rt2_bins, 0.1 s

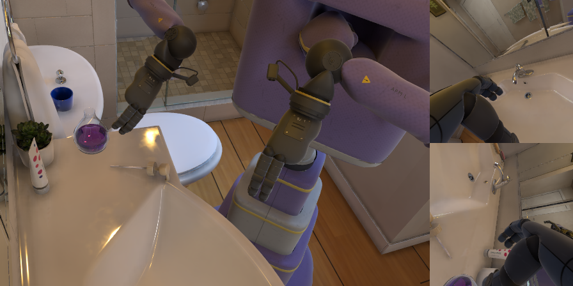R 378 -368 184, 12 -51 -85, 98 20 1, 62, tips 17 1 106, 26 80 107, 7 80 107. L 477 -22 322, 0 0 -100, -100 0 0, 83, tips 17 11 104, 26 -92 107, 7 -92 107. Camera 969 12 858, -67 -19 -72, -42 89 15

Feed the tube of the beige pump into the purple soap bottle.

0 126 144 117 119 126 133 58 128 128 128 128 128 128 128 128 128 128 128 128 128 128 128 0 128 128 128 128 128 128 128 128 128
